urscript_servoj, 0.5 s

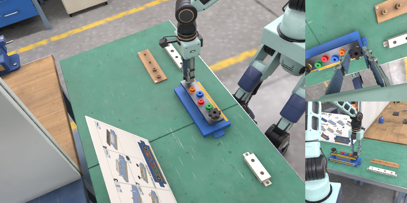R joints -17 32 -45 107 28 52 158, 475 -142 106, 1 0 -100, -34 -94 0, 38. Torso joints 327. Camera 927 397 841, -28 -56 -78, -79 59 -13
servoj([-0.2994, 0.5582, -0.7827, 1.8688, 0.4955, 0.9135, 2.7657])
rq_move(185)
set_torso([0.327])

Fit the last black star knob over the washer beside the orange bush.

servoj([-0.2896, 0.5600, -0.7752, 1.8656, 0.4928, 0.9122, 2.8058])
rq_move(155)
